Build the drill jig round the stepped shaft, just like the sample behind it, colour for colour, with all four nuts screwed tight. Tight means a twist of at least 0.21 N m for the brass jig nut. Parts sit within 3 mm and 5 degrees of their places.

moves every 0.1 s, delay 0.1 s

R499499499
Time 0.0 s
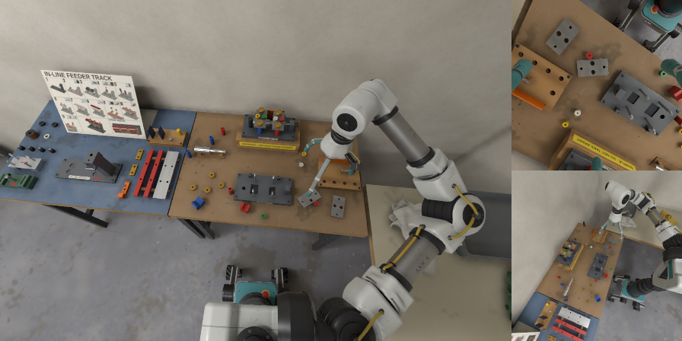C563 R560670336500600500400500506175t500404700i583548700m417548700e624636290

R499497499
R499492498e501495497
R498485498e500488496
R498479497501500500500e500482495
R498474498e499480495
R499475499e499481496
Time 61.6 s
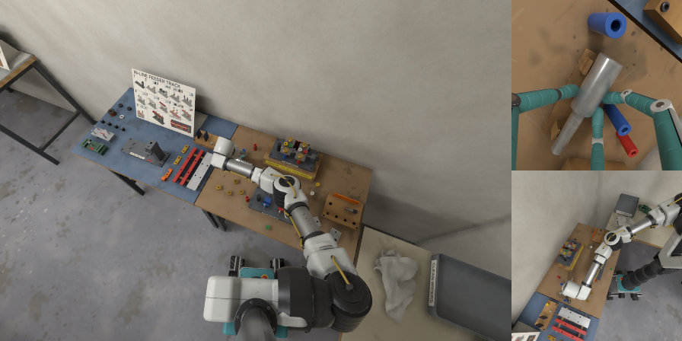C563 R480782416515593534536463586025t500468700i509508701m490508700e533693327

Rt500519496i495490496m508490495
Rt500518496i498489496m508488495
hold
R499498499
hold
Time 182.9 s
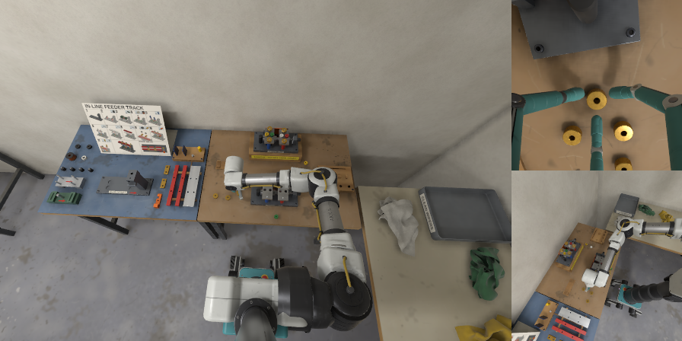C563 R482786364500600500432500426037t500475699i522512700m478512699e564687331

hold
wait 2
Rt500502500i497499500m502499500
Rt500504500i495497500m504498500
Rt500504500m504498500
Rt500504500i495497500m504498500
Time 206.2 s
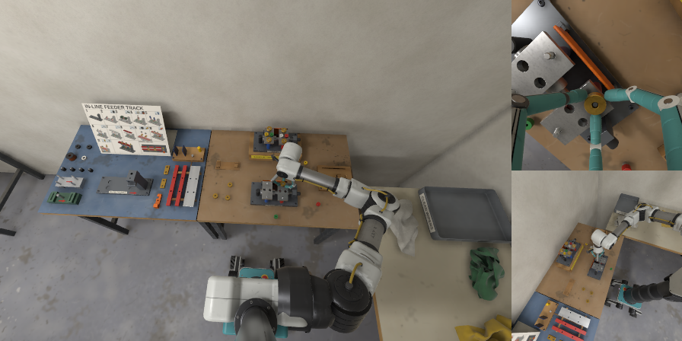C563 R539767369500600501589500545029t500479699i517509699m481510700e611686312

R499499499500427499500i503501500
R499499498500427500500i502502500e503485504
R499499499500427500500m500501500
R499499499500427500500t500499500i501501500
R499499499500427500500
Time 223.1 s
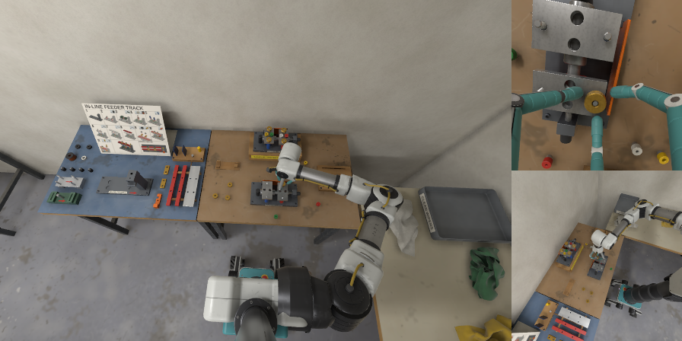C563 R539768369500600500540500592038t500475699i522512700m479513700e611683313

Rt500512500i489494500m510493500
Rt500503499i496498499m504497499
Rt500511495i488492494m513492493
Rt500521491i475485487m526484487
Rt500527488i469481483m532481483
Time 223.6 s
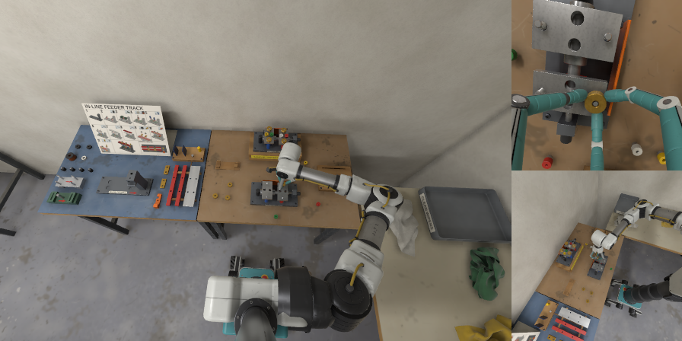C563 R539768369500600500540500592022t500481699i514508698m486509698e611683313

Rt500527489i470482484
R499498499500502500500t500526490i471481485m530480484
R500498499500504500500
R500498499500507500500
R499498499500508500500
R499497499500509500500t500518494i480487491m520483490
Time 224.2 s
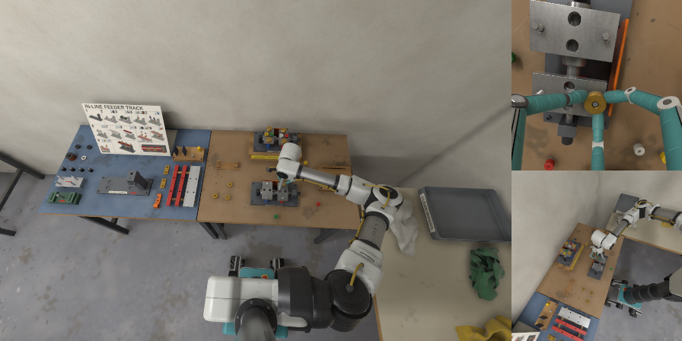C563 R539768369500600500545500589021t500481698i514508698m487510698e611684313

R499497499500509500500t500517495i481488492m518484492
R499498499500509500500t500519494i478488490m519482490
R499498499500508500500t500522492i474486488m522480488
R499498499501508500500t500525491i470485486m525477486
R499498499501508500500t500526490i468485485m526476485
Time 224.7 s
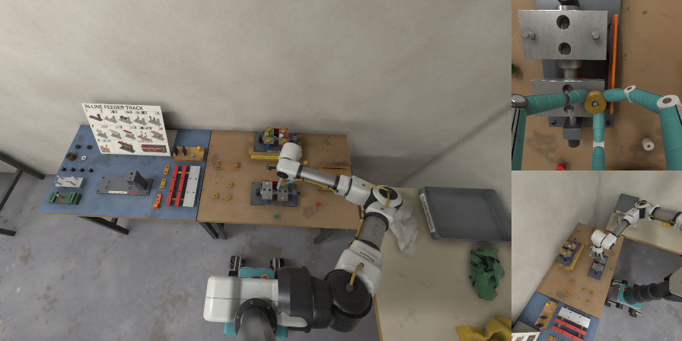C563 R539768369500600500556500583021t500481698i515506698m488510698e611685312

R499498499500509500500m526475485
R499498499500509500500i468486485m525474485
R499498499500508500500
R498498499500508500500i467487485m523472485
R498498499500508500500
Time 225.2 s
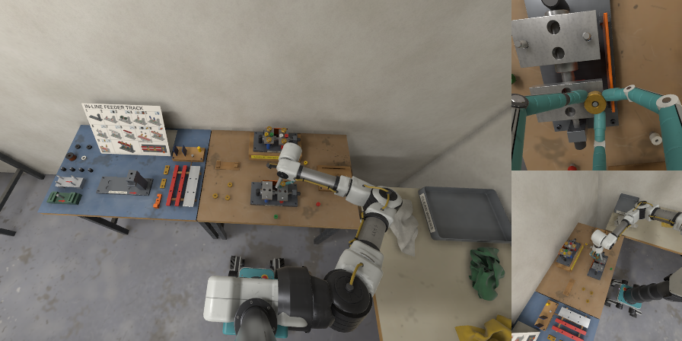C563 R539768369500600500565500576021t500481698i515505698m489511698e611686312

R498498499500508500500i466489485m523472485
R498498500500508500500
R499498499500508500500
R499498500500508500500i465490485m524472485
R499498500501508500500
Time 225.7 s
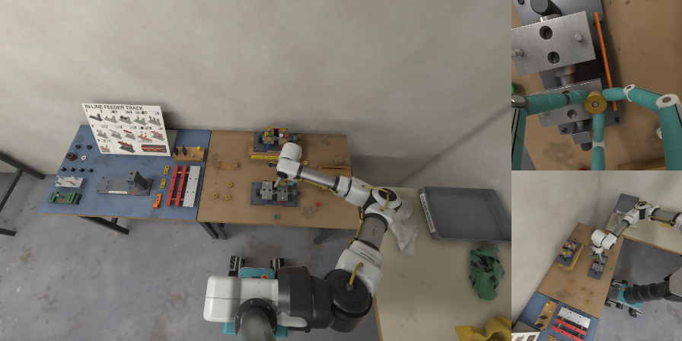C563 R539768369500600500573500568021t500482698i516505698m488510698e610686312

R498498500501508500500i465491485m523471485
R498498499500508500500
R498498500500507500500
R498498500500507500500i464492485m524471484e501497501
R499498500500507500500
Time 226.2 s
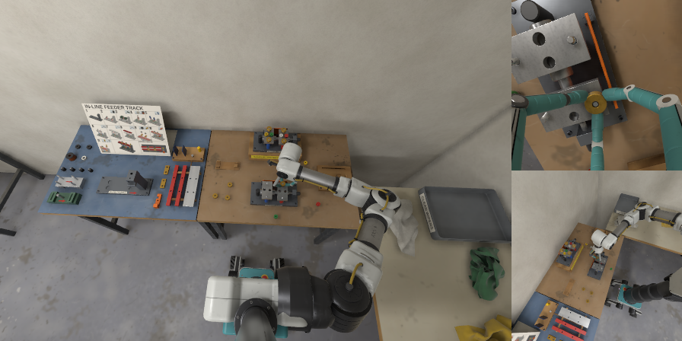C563 R539768369500600500580500561021t500482698i515505698m487509698e610687312

R499498500500508500500
R499498500500508500500
R499498500501507500500t500525491i463493484m524470484
R499498499501507500500
R499498500500507500500
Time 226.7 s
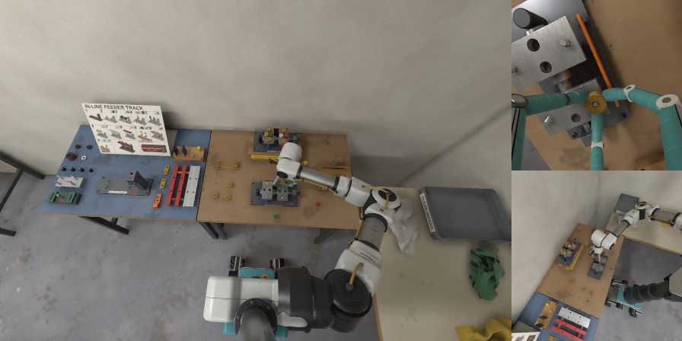C563 R539768369500600500585500553021t500482698i515506698m486508698e610687312

R498498500500507500500
R498498500500507500500i463494485
R499498500500507500500
R499498500500507500500
R499498500500506500500i463495484
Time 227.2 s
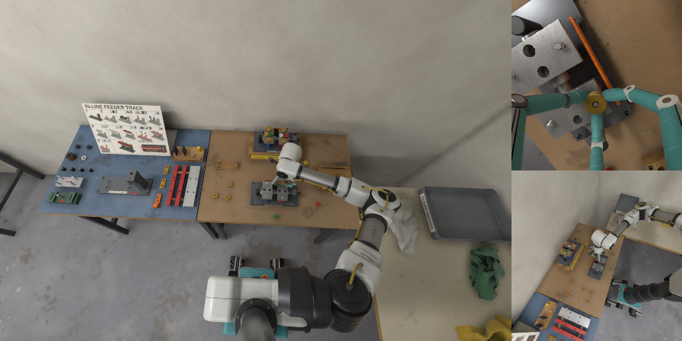C563 R539768369500600500589500545021t500482698i515506698m486508698e610687312

hold
hold
R499498499
Ri467495486m526469483
hold
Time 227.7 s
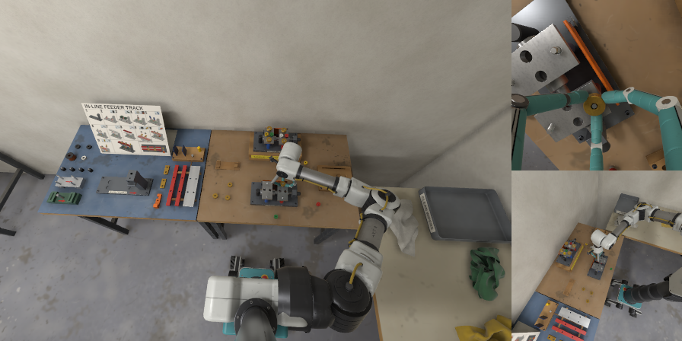C563 R539768369500600500591500542021t500482698i512507697m484509699e610687311

Rt500512496i484496494m515486493
Rt500501500i499500500m501500500
Rt500499500i501501500m499500500
Rt500499500m498500500
Rt500498500i500501500m498500500
Rt500498500i501502500m498501500
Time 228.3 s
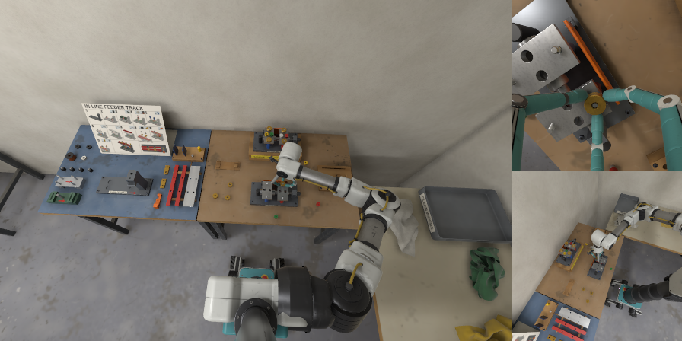C563 R539768369500600500591500541027t500479698i516507698m482511699e611687312

Rt500497500m497501500
Rt500499500i501502499
Ri503502500m498501500
Rt500499501i505503501m498501500
Rt500498501
Rt500498501i503502501
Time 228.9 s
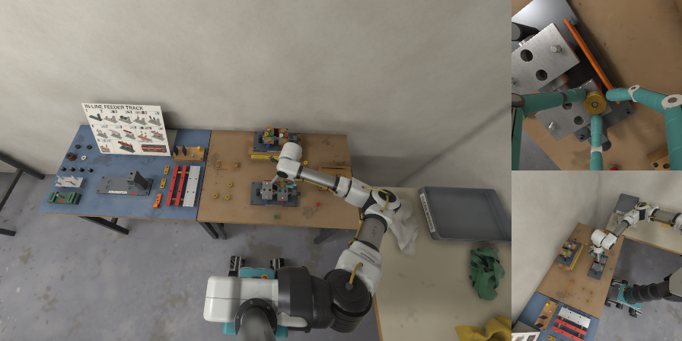C563 R539768369500600500591500541035t500476699i520511698m478512699e610687312

Ri502501501
Rt500499500
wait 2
R499492499
R498484499
R494475499501496499500
R487473500500490499500
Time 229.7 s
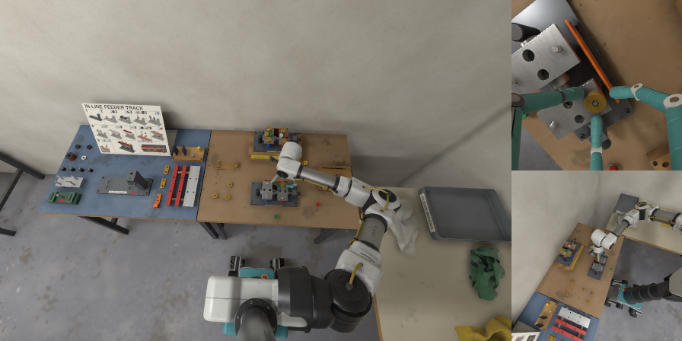C563 R539765369500600500591500541038t500474699i522513700m478513699e611686312

R470479502500476500500
R453489504500462500500e471492524
R436496506500447500500e456493531
R426499507500438500500e446492534
R420502507500433500500e438494533
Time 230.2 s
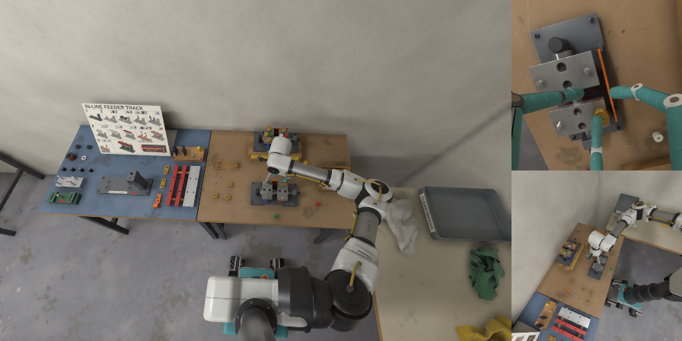C563 R522759371500600500561500579039t500474699i522513700m478513699e596683323

R418509507500431500500e433496529
R418522507501431500500e429501523
R419535507501432500500e424506517
R423546507501434500500e422511509
R429549506500439500500e424514501
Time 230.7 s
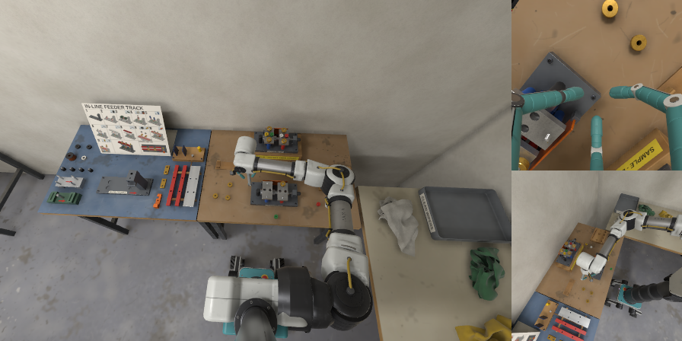C563 R488767374501600500464500593039t500474699i522513700m478513699e565683333

R445541504501452501500e438513498
R462529503501467501500
R480515501501482501500
hold
hold
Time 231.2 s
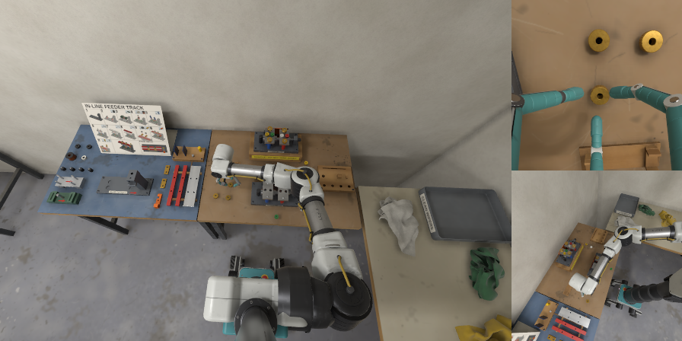C563 R470782376500600500419501559039t500474699i522513700m478513699e547687332

hold
hold
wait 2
R500500499
hold
hold
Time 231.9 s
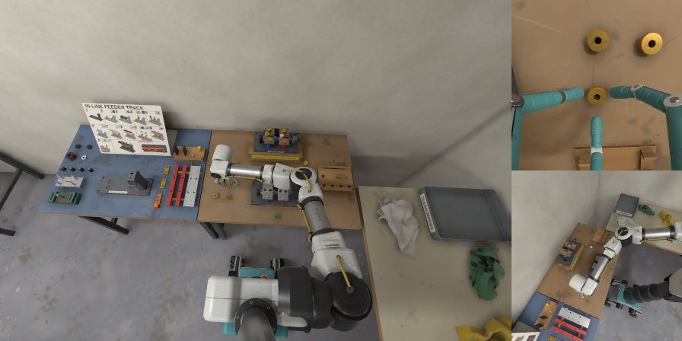C563 R470782376500600500419500558039t500474699i522513700m478513699e547687332

hold
R499504499i499500500
R498509499
R498514499
R499514499
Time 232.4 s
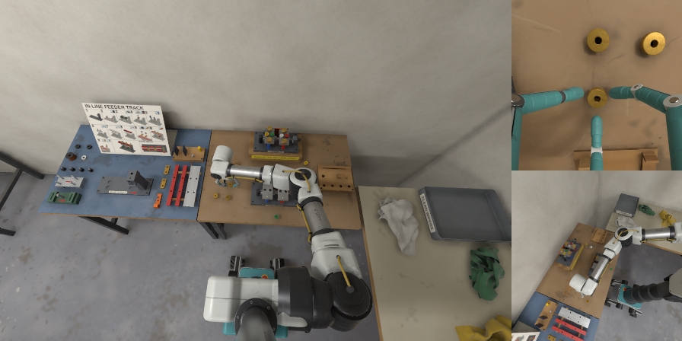C563 R470785376500600500419500559038t500474699i521513699m478513699e546688331

R499510499
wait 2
Ri501500500
hold
Rt500502500i498498500m502499500
Rt500504500i496498500m504498500
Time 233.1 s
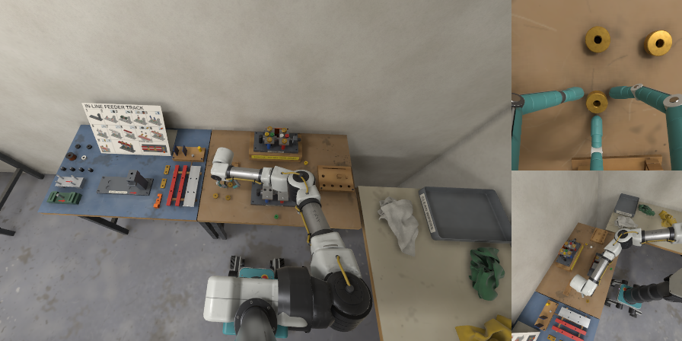C563 R469788376500600500419500558038t500475699i522512699m478512699e546690331

Rt500504500i496498500
Rt500504500i496498500m503498500
Rt500504500i496498500m503498500
Rt500504500m503498500
Rt500502499i496498498m503499499
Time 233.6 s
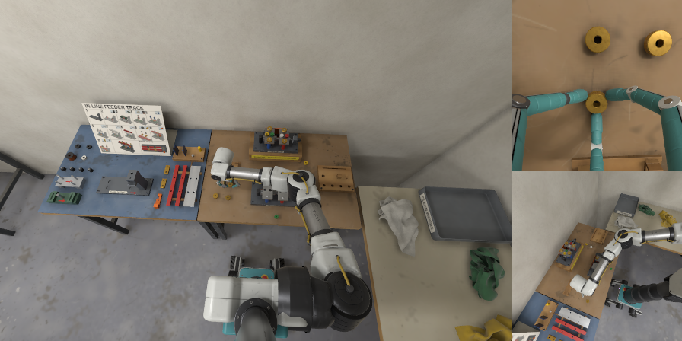C563 R470788376500600500419500558026t500481699i516510700m483510699e546690331

Rt500506498i491494496m508496497
Rt500510496i486491494m513492495
Rt500511497i485491495m514492495
R499498499i486492495
R501493498500498500500t500510497
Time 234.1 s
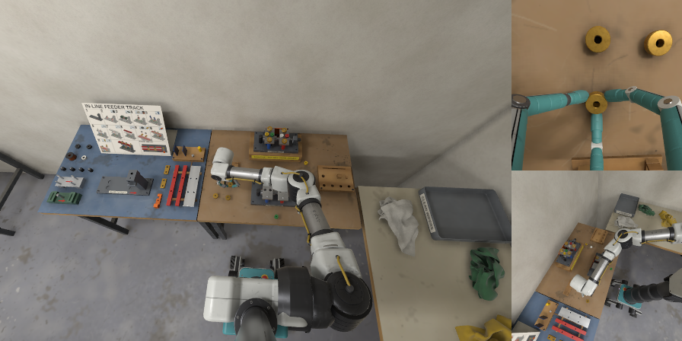C563 R470788376500600500419500558023t500482698i515509699m485509698e546690331

R504486497500493500500i486492495
R513473494500481500500
R524462490500468500500e537474511
R536453486500452500500e550466512
R545449482500441499500t500511497i485491495m514491495e557461509
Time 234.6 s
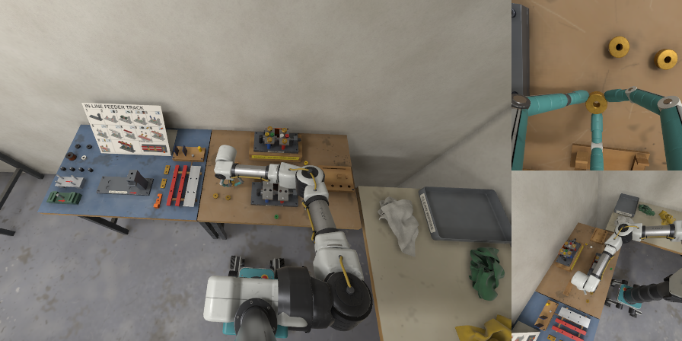C563 R477776374500600501404499529023t500482698i515509699m485509698e558682334

R549450480500434499500t500513496i482490494m516490494e560461504
R550454479499432499500t500514495i480489492m518489492e559462499
R551466480499431499500t500515495i479488491m520488492e554468495
R551478480499431499500e551474491
R551489480499431499500e550480487
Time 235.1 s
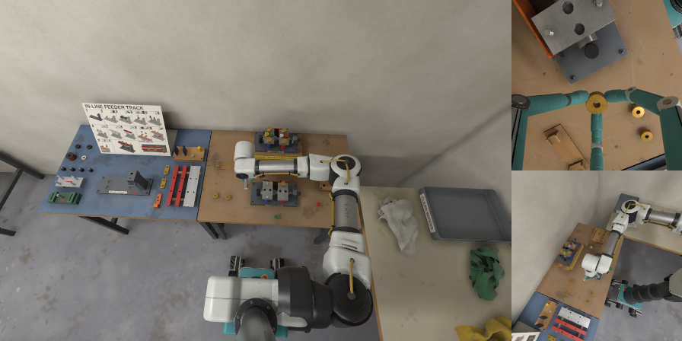C563 R498759366500600501424500435022t500483698i514509699m485509698e582667333

R550495479499431499500e546484485
R550498480499431499500e546485482
R550499480500431499500e544487480
R550499480500431499500e545486477
R549499480500431499500e544485475
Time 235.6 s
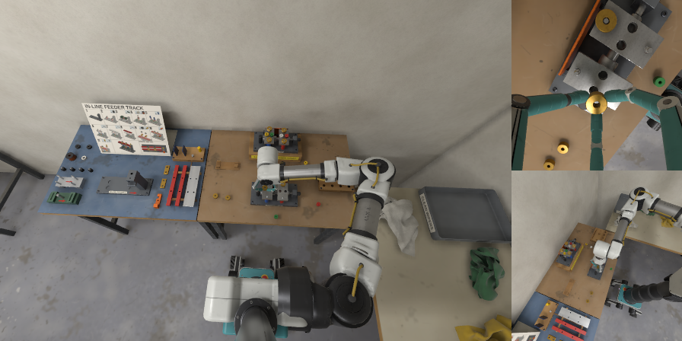C563 R520758357500600501517501401022t500483698i515509699m485509698e602660325

R547500481499434499500
R543504482499440499500
R534508486499453499500
R523511490500467500500
R511509494500482500500
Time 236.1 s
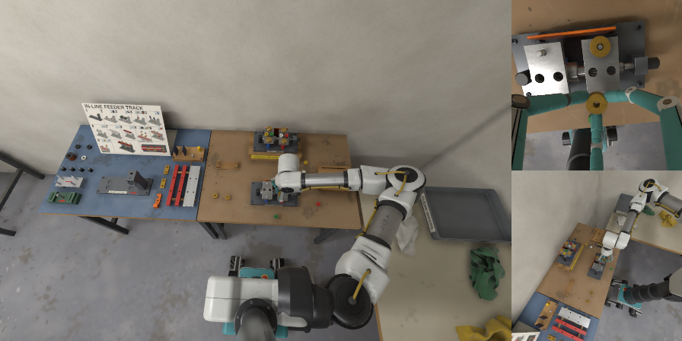C563 R537760351500600500583500444022t500483698i514509699m485509698e615657316

Rt500509498i486492495m513492496
hold
Rm513492495
R499499499t500510497
R499499499500500500500
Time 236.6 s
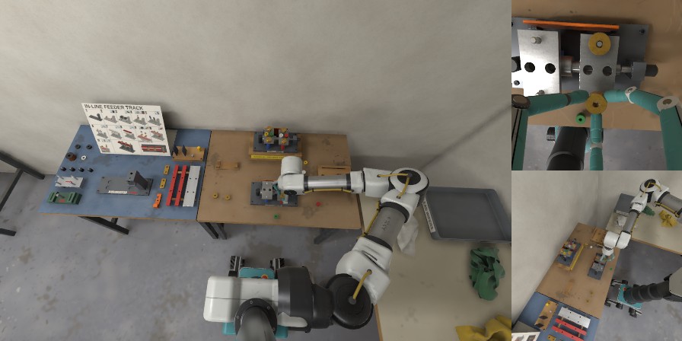C563 R538762350500600500587500450022t500482699i515509699m484508699e616657315

R500502500
R500504500499500501500
R500506500
R499505500499500501500
R499504499
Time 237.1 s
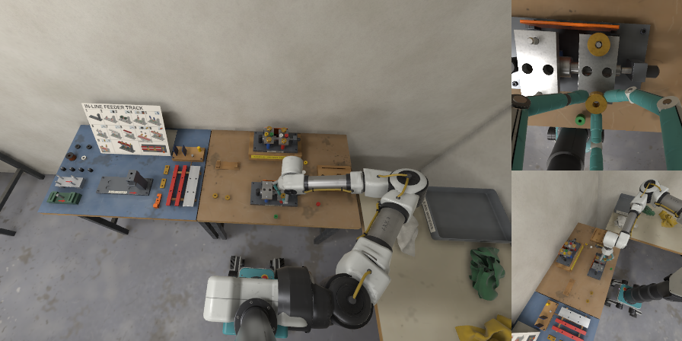C563 R538764351499600499587501450022t500482699i515509699m484508699e616658315

R499504499
R499504499
R499505499
hold
hold
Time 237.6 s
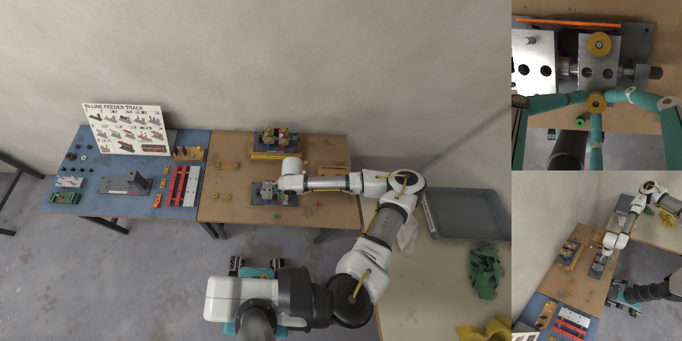C563 R538766351499600499587501450022t500482699i515509699m484508698e616660315

Rt500511496i486491494m515492494
Rt500513496i484489494m517491494
Rt500515495i481488492m519490492
R499500500500501500500m520489492
R499500500501509500500
R499500499501520500500
R499500499501536500500e502506497
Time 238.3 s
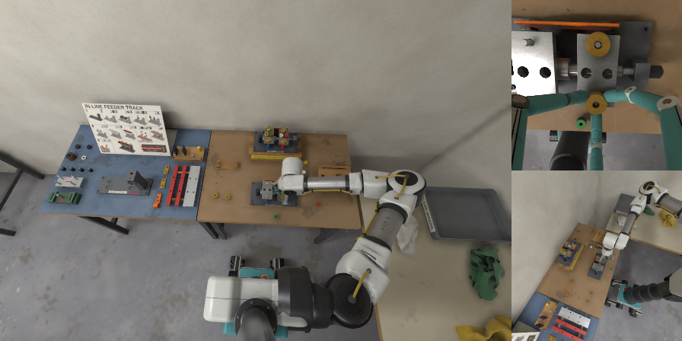C563 R538766351499600500582501443022t500482698i515508699m485509698e617660315

R499500499500549499500
R499500500500560499500
R499500500500566499500
R499500500500570499500i479489492m519487492e502513496
R499500500500572499500
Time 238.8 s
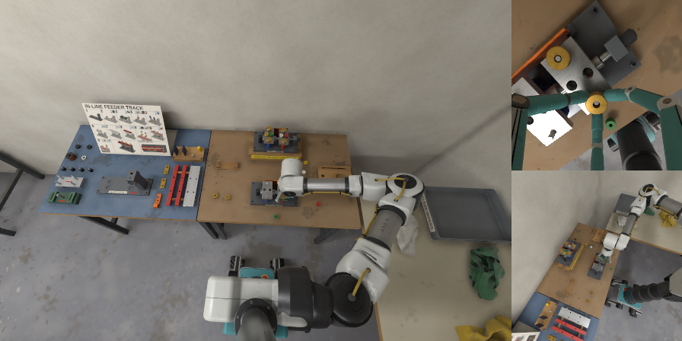C563 R538766351500600500511500401022t500483698i515508699m485509698e617665314

R500500500500572500500
R500500500500572500500e504511494
R500500500500572500500
R500500500500572500500
R499500500500572500500
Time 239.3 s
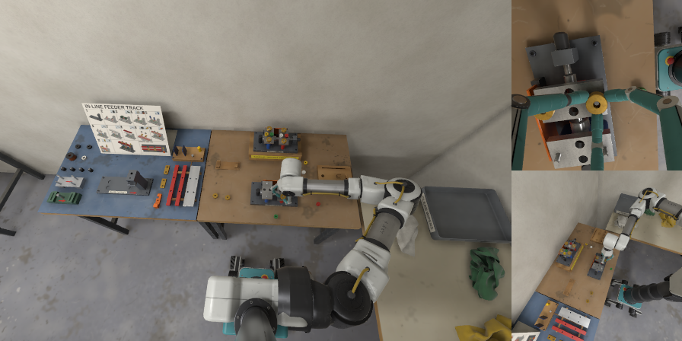C563 R538766351500600500419500442022t500483698i515508699m485509698e618670312

R500500499500572500500
R500500499500572500500i478490492m518486492e502513494
R500500499500572500500
R499500499500572499500
R499500499500571500500
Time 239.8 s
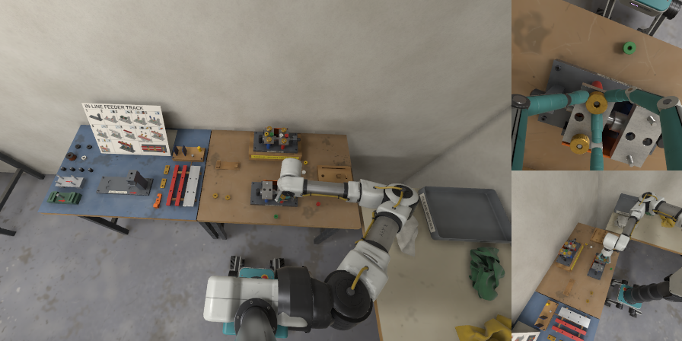C563 R538766351500600500410500543022t500483698i515509699m485509698e618676310

R499500499500571500500e501513494
R500500499500571500500
R500500499500572500500
R499500499500572500500
R499500499500572500500e500514493
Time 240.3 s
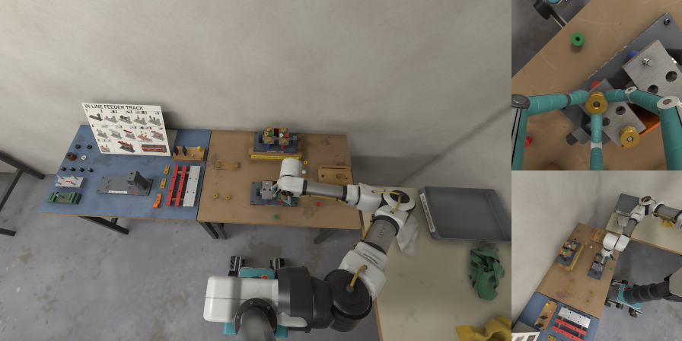C563 R538766351500600500493500600022t500483698i515509699m485508698e618682307

R499500499500571500500
R499500499500571500500
R499500499500571500500e499514493
R499500499500571500500
R499500499500567500500
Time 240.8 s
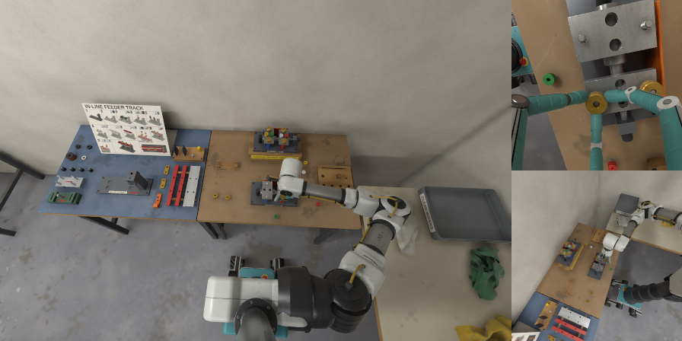C563 R538767351500600500584500555022t500482698i514509699m485508698e617689305

R499500499500548500500
hold
hold
Ri480489492m520488492
hold
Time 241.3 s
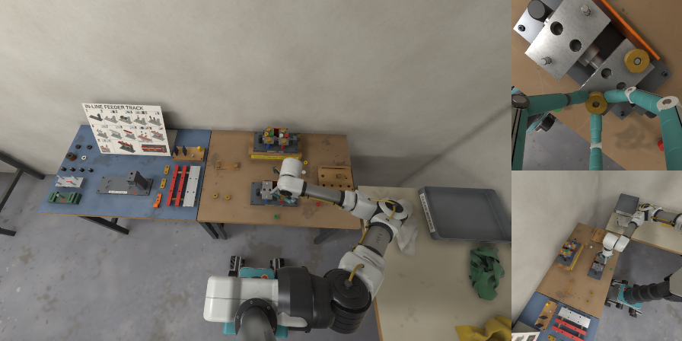C563 R538767351500600500599500515022t500482698i514508699m485508698e617692304

Rt500511497i485491494m515491494
R499500499500497499500t500504499i495497498m505497498
R499500499500492499500t500499500i500501500m499500500
R498500499500477500500t500499500i501501500
R499500499500461500500t500499500i501501500m499501500e504489503
R499499498500445500500t500498500i502500500m499501500
R499498499500435500500i501500500
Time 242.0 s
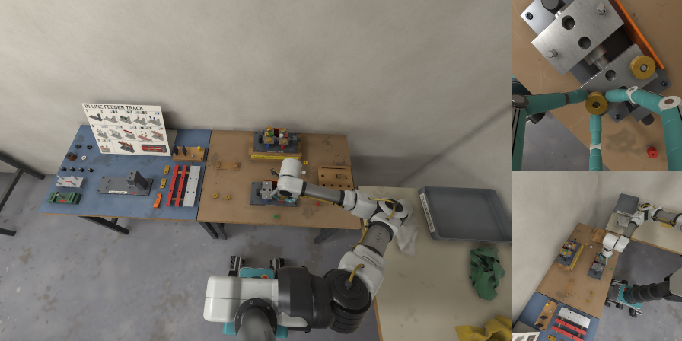C563 R538767351500600500590500544027t500480699i517510699m483509698e617689305

R498498499500430500500e504483505
R498498499500428500500t500501500
R499499499500427500500i501500500
R499499499500427500500t500499500i502501500m498501500e503484505
R499499499500427500500t500498501m498502501
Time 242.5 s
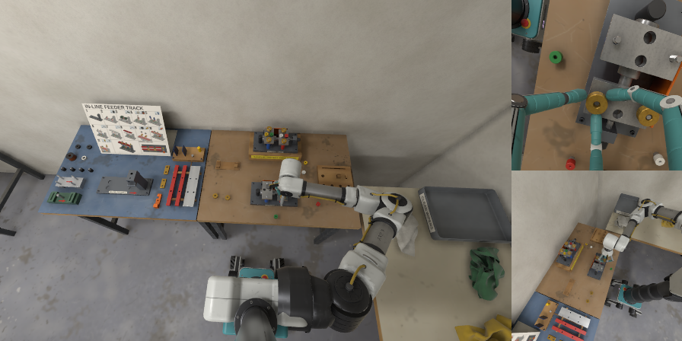C563 R538767351500600500507500600029t500479698i518510699m482510698e618683307

R499498499500428500500t500498501i502501500
R499499499500428500500t500498501m499501501e501484505
R499499499500428500500t500499500
R499499500500427499500
R499499499500427499500
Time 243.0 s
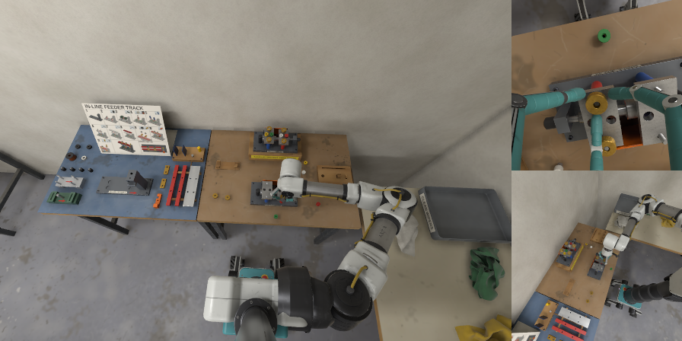C563 R538767351500600500415500553034t500476699i520512699m479512700e618676310

R499498499500427499500
R499498499500427500500e501484504
R499498499500427500500
R499499499500428500500
R499499499500428500500
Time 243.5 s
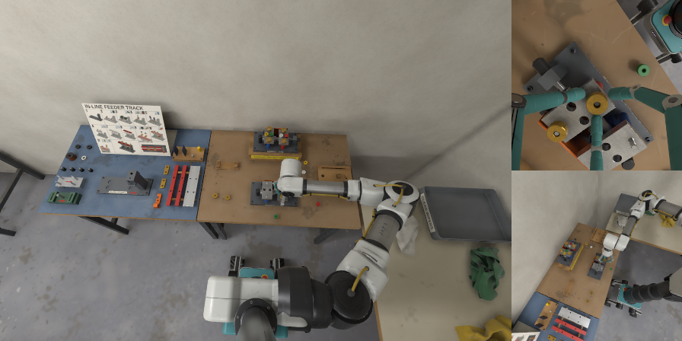C563 R538767351500600500413500450034t500476699i520512699m479512700e618670312

R499499499500428499500e500484504
R499499499500427499500
R499498499500427499500
R499498499500427500500
R499498499500427500500
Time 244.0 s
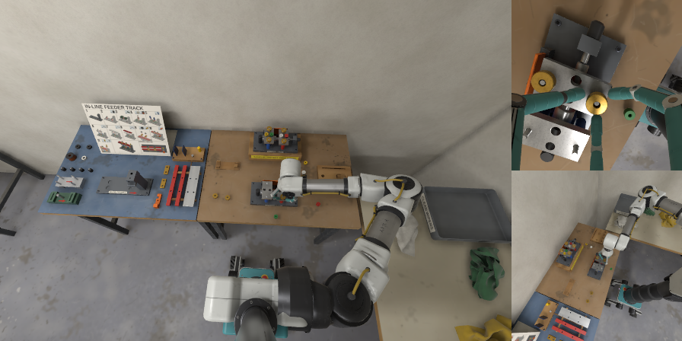C563 R538767351500600500503500400034t500476699i520512699m479512700e616664314

R499499499500427500500e499486503
R498499499500431500500
R499499499500452500500
R499499499500475500500
hold
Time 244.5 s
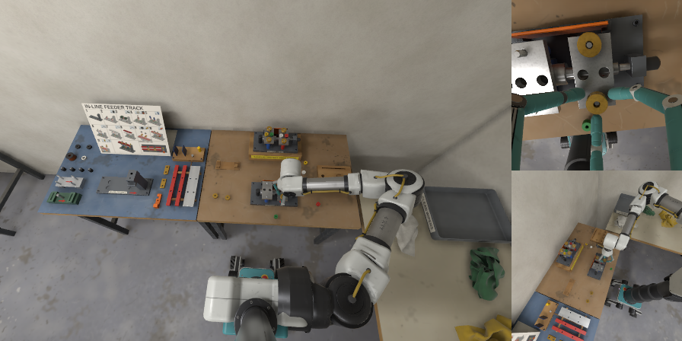C563 R538767350500600500583500444034t500476699i520512699m479512700e616660316

hold
hold
Rt500502500i498499500m503499500
Rt500505500i497498500m505498500
Ri497498500m505497500
